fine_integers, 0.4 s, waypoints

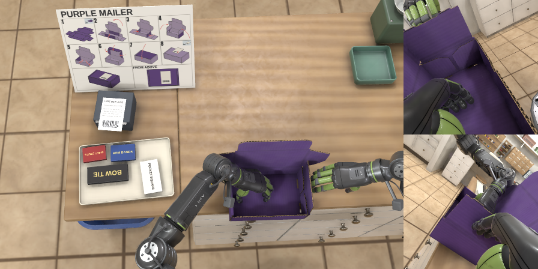R 463 -147 1000, -1 25 -97, 4 97 25, 96, tips 15 -12 123, 20 106 124, 4 105 126, -13 106 122, -28 101 104. L 471 78 919, -23 -5 -97, -4 100 -4, 62, tips 16 -8 125, 21 -85 126, 4 -85 125, -13 -86 122, -28 -88 109. Base. Camera 157 265 2286, 37 -3 -93, -7 -100 0
46344,-14707,100046,-563,-31010,-3901,9600,1499,-1191,12288,2003,10641,12389,444,10478,12560,-1258,10642,12198,-2763,10131,10384,47057,7763,91924,579,-29061,637,6214,1554,-818,12481,2128,-8545,12575,371,-8520,12536,-1253,-8611,12180,-2765,-8812,10901,0,0,0

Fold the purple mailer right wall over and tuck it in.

46305,-14086,100163,-553,-30903,-4788,9458,1496,-602,12484,2103,10159,12582,412,10316,12530,-1258,10165,12196,-2811,10088,10421,46806,7891,90543,600,-28938,650,4732,1299,-1371,12431,2129,-8565,12574,362,-8676,12636,-1254,-8411,12080,-2765,-8808,10903,-12,1,1
